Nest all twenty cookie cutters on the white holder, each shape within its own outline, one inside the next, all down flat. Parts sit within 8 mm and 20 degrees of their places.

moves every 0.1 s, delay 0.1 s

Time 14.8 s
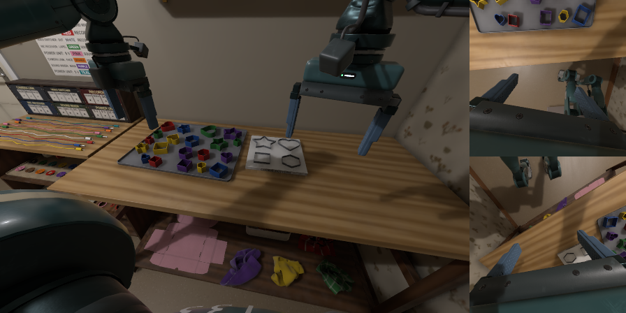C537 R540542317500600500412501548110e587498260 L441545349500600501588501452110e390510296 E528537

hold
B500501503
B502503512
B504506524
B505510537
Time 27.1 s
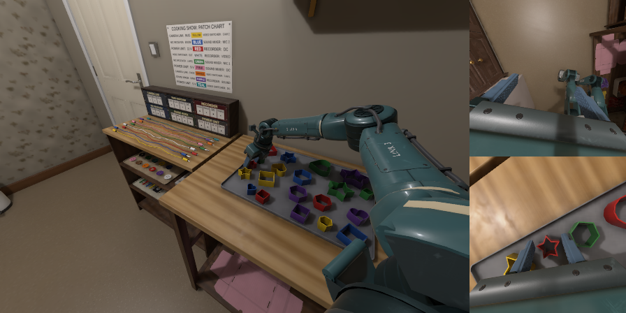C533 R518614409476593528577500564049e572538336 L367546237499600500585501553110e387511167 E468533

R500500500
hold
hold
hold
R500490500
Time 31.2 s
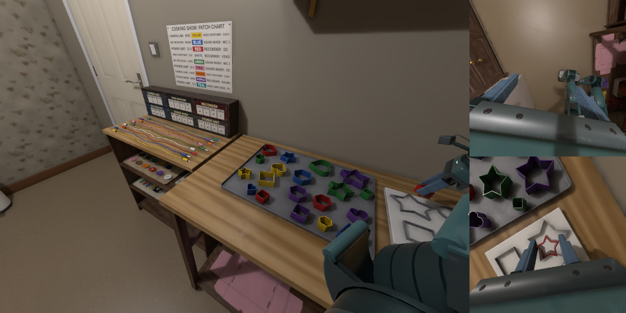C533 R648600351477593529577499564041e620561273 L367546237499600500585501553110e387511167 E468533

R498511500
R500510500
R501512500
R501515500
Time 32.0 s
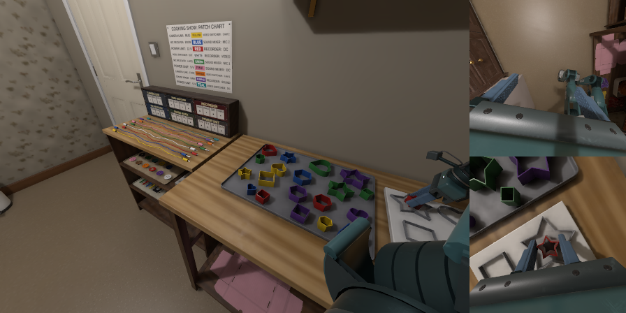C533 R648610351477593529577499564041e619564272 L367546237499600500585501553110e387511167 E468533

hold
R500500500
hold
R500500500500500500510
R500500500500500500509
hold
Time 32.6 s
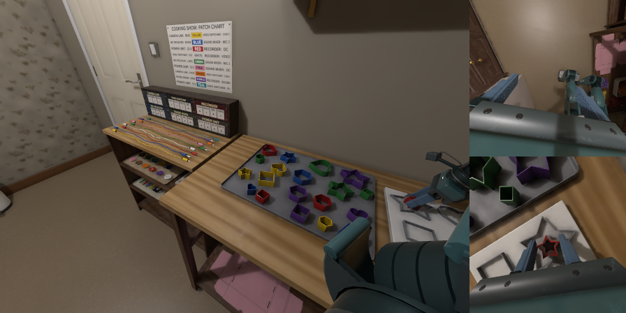C533 R648610351477593529577499564050e619564272 L367546237499600500585501553110e387511167 E468533

hold
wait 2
R500489500e500500501
R497479499
R482477496
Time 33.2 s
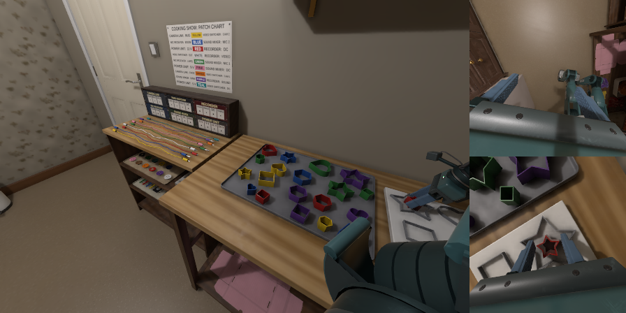C533 R647606351477593530577499564050e620564272 L367546237499600500585501553110e387511167 E468533

R466479492500499500500
R455485489e498511476
R450491488499499501494e496513477
R447497487499498501500e496511479
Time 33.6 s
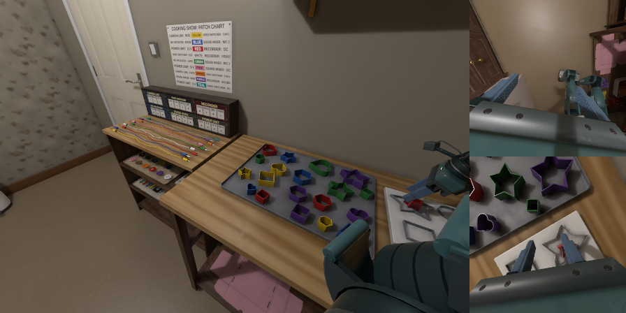C533 R632599348477593529577499564050e619567262 L367546237499600500585501553110e387511167 E468533

R446499487e496510480
R445501487500498501500e495510483
R445503487e495509486
R446504487499498501500e496507489
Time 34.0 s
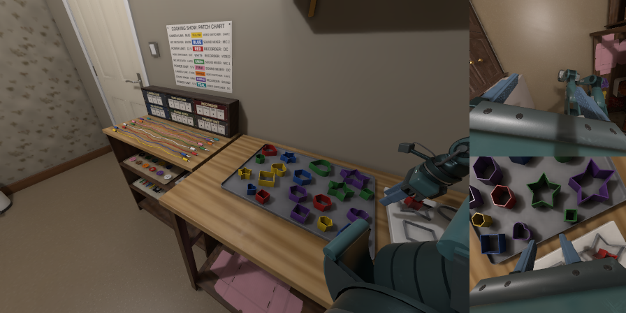C533 R609599342476593529575499566044e617571254 L367546237499600500585501553110e387511167 E468533

R446505487e497505492
R446507487e497506494
R447508487499498501500e497507499
R453509489e500500500
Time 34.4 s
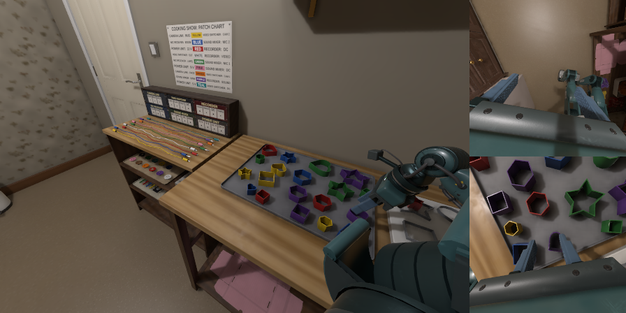C533 R586601336476593528574499567044e616574252 L367546237499600500585501553110e387511167 E468533

R459509490500498501500e505488500
R469509492e505488501
R478507495e502496504
R489504497
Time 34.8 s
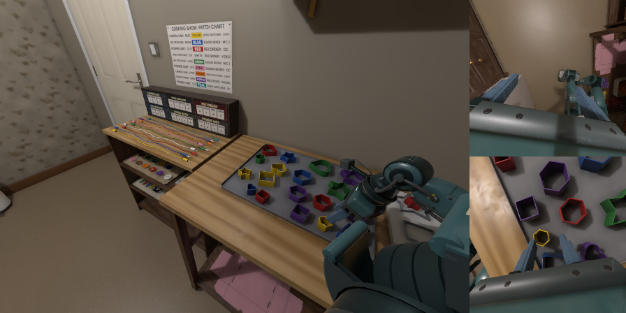C533 R570606333475593527573500569044e617570253 L367546237499600500585501553110e387511167 E468533

R496501499
hold
hold
hold
hold
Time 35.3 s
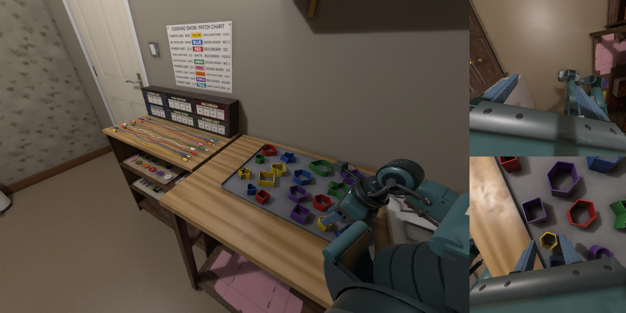C533 R568606332474593527573500569044e617570253 L367546237499600500585501553110e387511167 E468533

R500506500
R500512501e503492498
R500515501e505486499
R500516500e505485500
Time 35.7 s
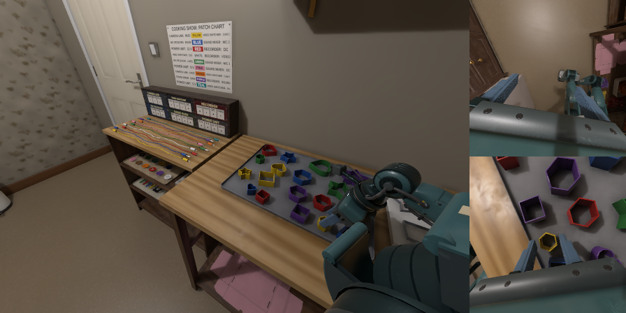C533 R568610333474593527572500569044e618567253 L367546237499600500585501553110e387511167 E468533

R500511500e504487500
R500506500e503490500
hold
hold
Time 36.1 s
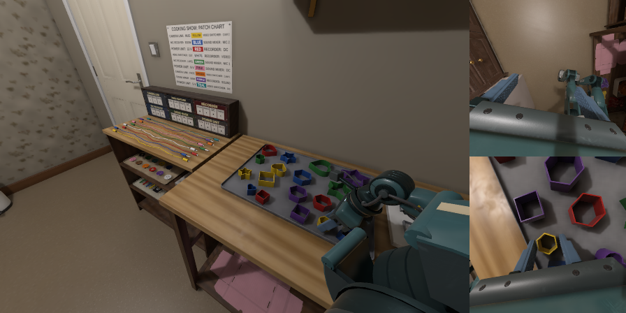C533 R568614333474593527572500569044e620563253 L367546237499600500585501553110e387511167 E468533

hold
R500500500500500501481
hold
hold
hold
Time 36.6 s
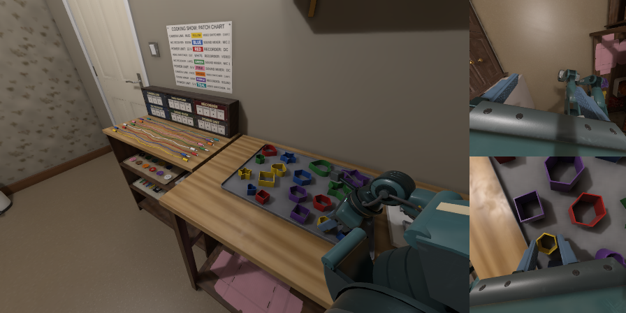C533 R568614333473593527572501569034e619563253 L367546237499600500585501553110e387511167 E468533

hold
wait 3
R500490499
R502479500
R511472501e500497499
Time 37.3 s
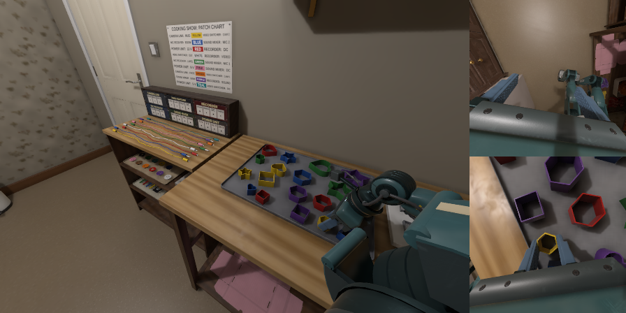C533 R568611332473593527572501569033e620562252 L367546237499600500585501553110e387511167 E468533

R521471502e500498494
R535477502500497500500e498500491
R545484503500494500500e498501490
R550490502500491500500e499499492
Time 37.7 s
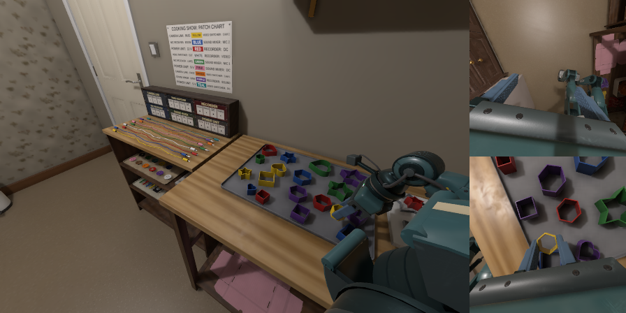C533 R579600333473593526570501571033e619562249 L367546237499600500585501553110e387511167 E468533

R551493500500489500500e500497496
R551494498500488499500e501496499
R551496496500487499500e501497501
R550497495500487499500e502495504
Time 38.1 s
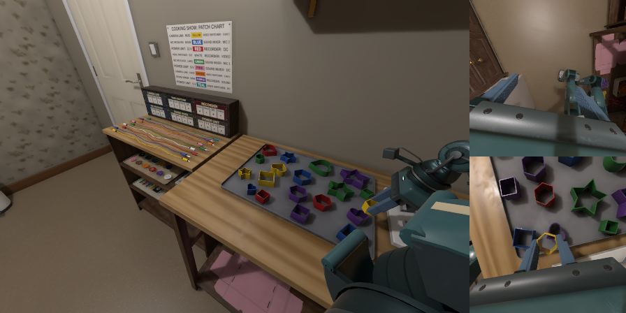C533 R602596333469593521557501582033e619561248 L367546237499600500585501553110e387511167 E468533

R550498493501487499500e502495505
R550499490501487499500e503493507
R550501486500488499500
R549502483500488499500e505481507
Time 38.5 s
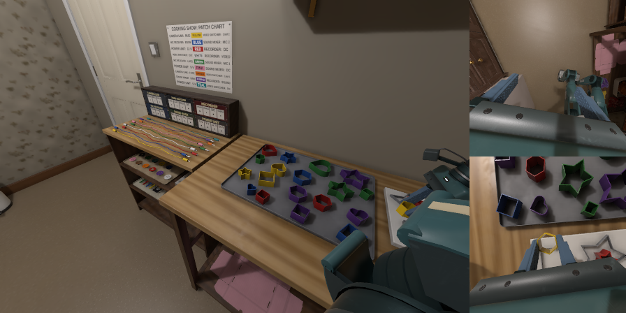C533 R624595329465593515540501591033e620558251 L367546237499600500585501553110e387511167 E468533

R548503480500487499500e504480506
R546504475500487498500e504477505
R543506472500488498500e502481503
R536507471500488499500e501484503
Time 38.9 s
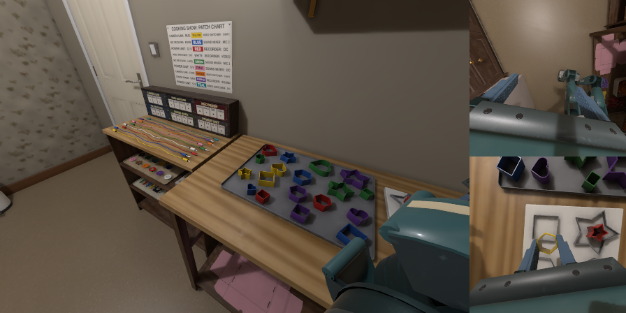C533 R644596319463593508522501597033e622549253 L367546237499600500585501553110e387511167 E468533

R529509472500488499500e501487503
R521508477500489499500e501496504
R514507483500492499500e501500503
R507505492
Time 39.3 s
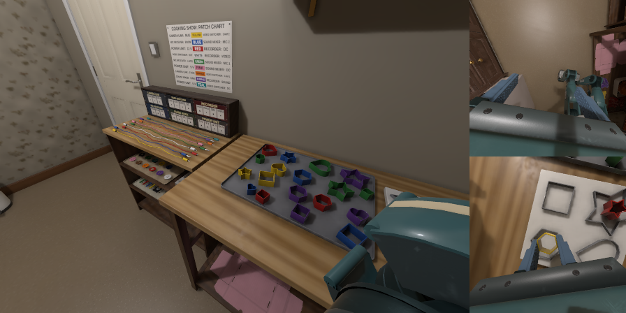C533 R656601307463593502505500600033e622547254 L367547237499600500585501553110e387511167 E468533

R502502497
hold
hold
R499507500499499501500
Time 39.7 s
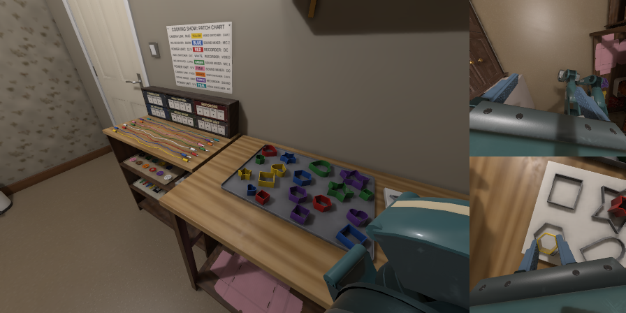C533 R657601306463593501504500600033e622547254 L367547237499600500585501553110e387511167 E468533

R499515500498499502500
R499520501
R499520500
R500514500
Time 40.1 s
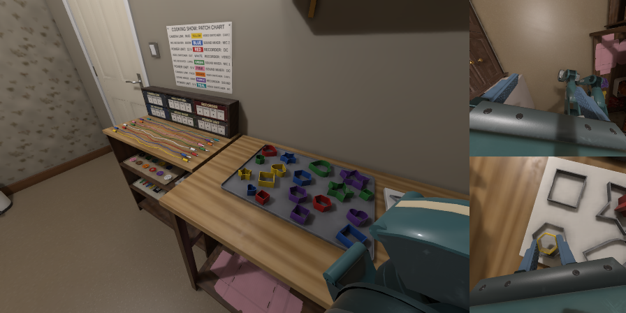C533 R656608306461592499503502600033e622550256 L367547237499600500585501553110e387511167 E468533

R501508500
hold
hold
hold
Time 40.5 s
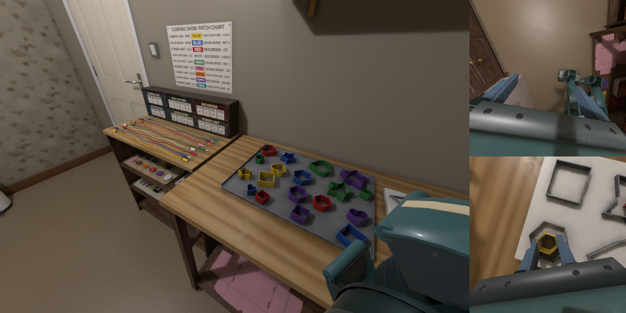C533 R656611306462592499503502600033e622551257 L367547237499600500585501553110e387511167 E468533

R500500500500500500510
R500500500500500500509
hold
hold
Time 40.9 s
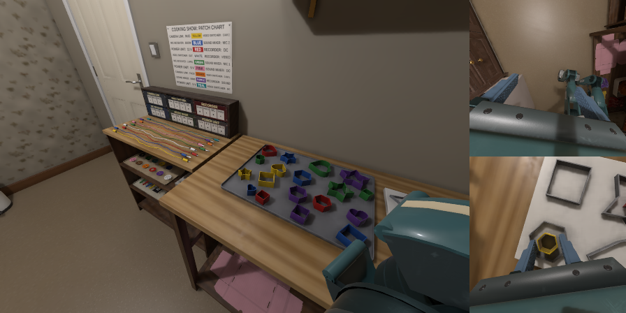C533 R656611306462592499503502600042e622551257 L367547237499600500585501553110e387511167 E468533

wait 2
R500490500
R498479502500499500500
R491476513500497498500
R482478527500495496500
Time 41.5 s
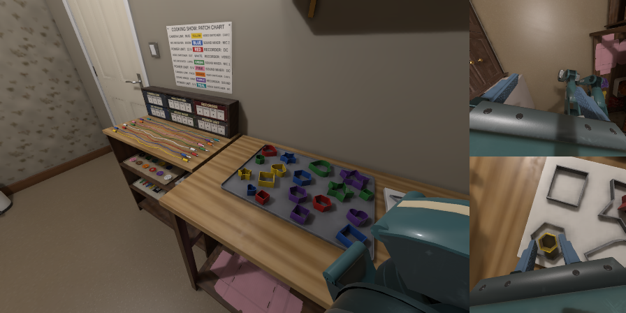C533 R655604309463593499501502600042e623547256 L367547237499600500585501553110e387511167 E468533

R476485538501492494500e501496510
R473493543501490492495
R472498545501490492500
R472500545501490492500
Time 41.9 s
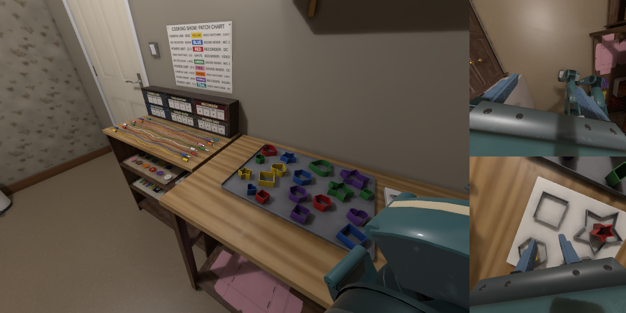C533 R643599327474596495488502599037e623544263 L367546237499600500585501553110e387511167 E468533

R472503545502489492500
R472505545503489492500e497501530
R473507544503489492500e496502532
R473508544503489492500e494501533
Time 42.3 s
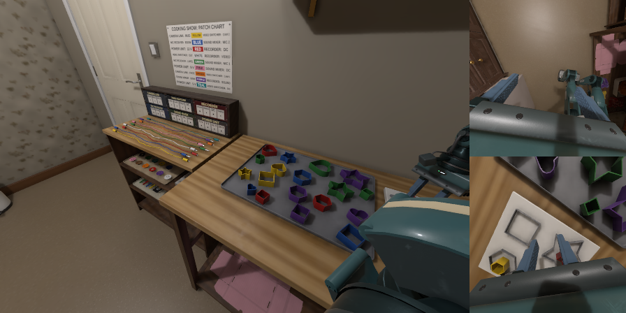C533 R631601347487599495472501596037e622544276 L367546237499600500585501553110e387511167 E468533

R475509540503490492500
R479510534504490492500
R485510526504491494500
R490508518503494496500
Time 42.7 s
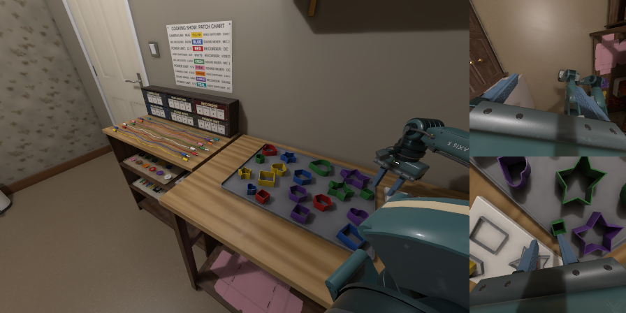C533 R623605361497600498459501591037e619543288 L367546237499600500585501553110e387511167 E468533

R495504510501497498500
R498501503
hold
hold
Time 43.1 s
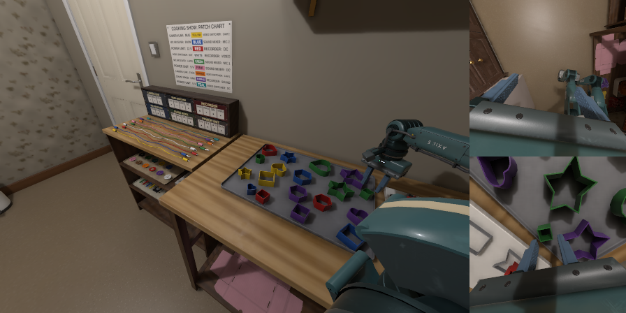C533 R621607364500600499455501589037e618543290 L367546237499600500585501553110e387511167 E468533

hold
hold
R498502497501501500500
R496504494
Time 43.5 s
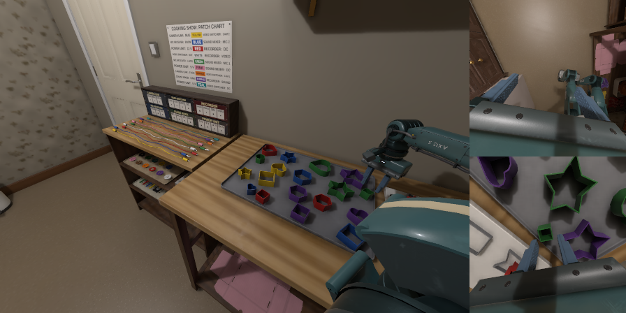C533 R620607364500600500456500590037e619543289 L367546237499600500585501553110e387511167 E468533

R497507495500501500500
R499510498
R500514500
R500515500
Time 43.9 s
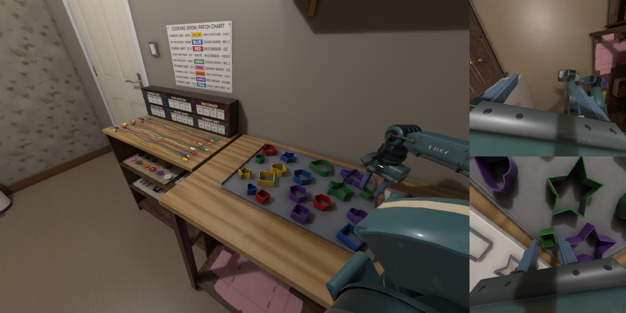C533 R620612362500600500456500590037e619543288 L367546237499600500585501553110e387511167 E468533

R500511500
R500506501
hold
hold
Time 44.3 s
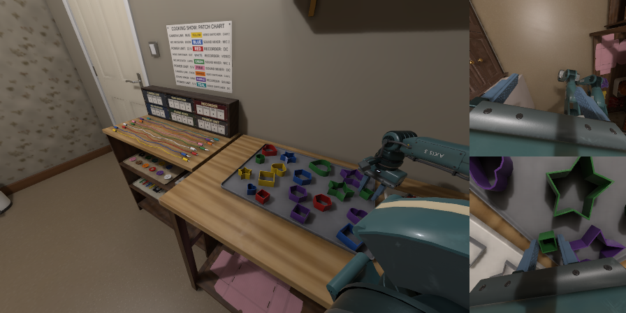C533 R620614363500600500456500590037e619543289 L367546237499600500585501553110e387511167 E468533

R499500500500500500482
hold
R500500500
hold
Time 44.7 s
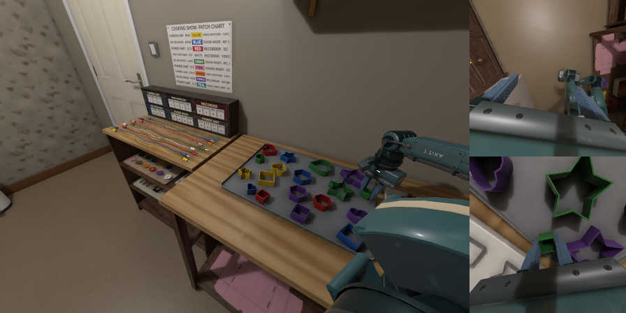C533 R620614362500600500456500590027e619543289 L367546237499600500585501553110e387511167 E468533

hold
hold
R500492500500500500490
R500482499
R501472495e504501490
